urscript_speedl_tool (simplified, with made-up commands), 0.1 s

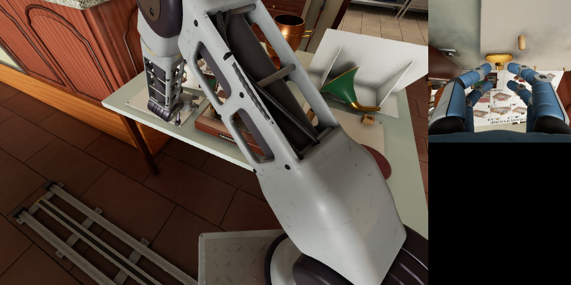R -112 521 635, 16 56 81, -98 1 20, 27, tips 18 -21 147, 18 22 147, -18 21 147, -18 -21 146. Base. Head -3 53. Camera 554, 0 79 61, 100 0 0

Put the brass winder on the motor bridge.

speedl(in_tool([0.016, 0.001, 0.010, 0.00, 0.00, 0.00]), a=5)
rq_move(201)
set_thumb([0.000, 0.000, 0.000])
set_index([0.000, 0.000, 0.000])
set_middle([0.000, 0.000, 0.000])
set_ring([0.000, 0.000, 0.000])
set_base([0.000, 0.000, 0.00])
set_head([0.00, 0.00])
